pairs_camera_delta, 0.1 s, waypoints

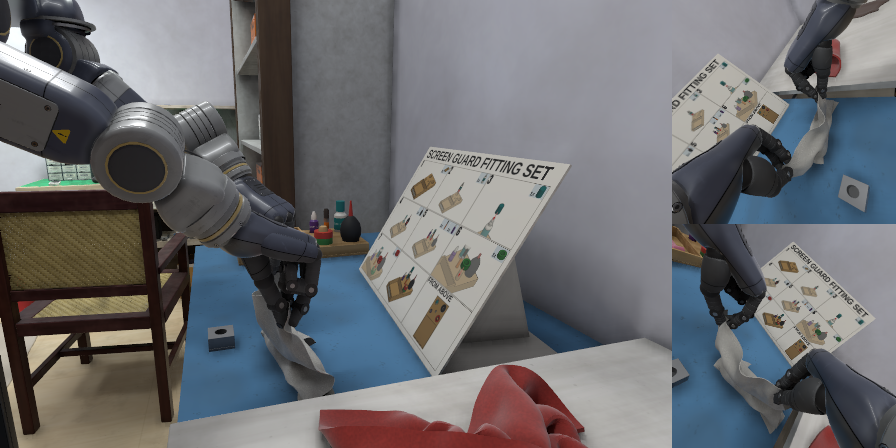R -57 102 490, 11 95 30, 79 -27 55, 0, tips 15 42 126, 25 49 125, 8 50 126, -10 43 56, -22 42 51. L -102 67 634, 3 98 21, -93 -5 37, 0, tips 16 -45 122, 24 -54 125, 6 -51 123, -10 -43 56, -22 -42 51. Base. Camera 310, 0 -97 -23

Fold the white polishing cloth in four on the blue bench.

R: position x=+6 y=-24 z=+9 rotation rx=+1.0 ry=-0.8 rz=-1.5 thumb thumb_x=+2 thumb_y=+26 thumb_z=-10 index index_x=-5 index_y=-12 index_z=-5 middle middle_x=-3 middle_y=-11 middle_z=-6 ring ring_x=+0 ring_y=+0 ring_z=+0 little little_x=+1 little_y=-1 little_z=+1 | L: position x=+5 y=-25 z=+10 rotation rx=+0.1 ry=-2.3 rz=+0.0 grip=+1 thumb thumb_x=+1 thumb_y=-12 thumb_z=-5 index index_x=-2 index_y=+8 index_z=-3 middle middle_x=+0 middle_y=+5 middle_z=-2 ring ring_x=+0 ring_y=+0 ring_z=+0 little little_x=+0 little_y=+0 little_z=+0 | base forward=+0 left=+0 turn_left=+0.0
